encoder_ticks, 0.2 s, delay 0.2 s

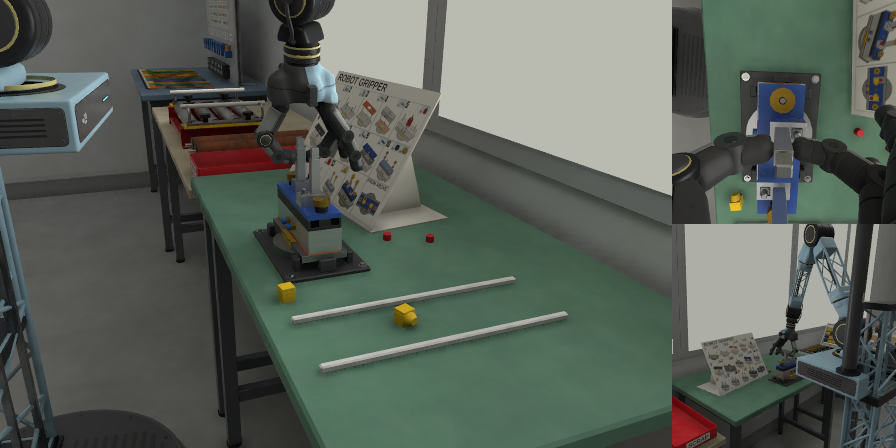R joints -2 24 -13 132 31 29 -46, 523 -36 161, 1 16 -99, 99 13 3, 14, tips 0 -21 157, 30 96 176, 0 16 160, -30 95 176. Torso joints 605. Base. Camera 371 -1009 423, 20 91 -36, 98 -21 1
2025,2320,1895,3552,2395,2382,1530,14,0,-21,157,30,96,176,0,16,160,-30,95,176,605,0,0,2048

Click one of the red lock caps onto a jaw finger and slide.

1998,2270,1861,3536,2342,2447,1590,22,0,-25,157,30,110,168,0,20,160,-30,109,168,605,0,0,2048
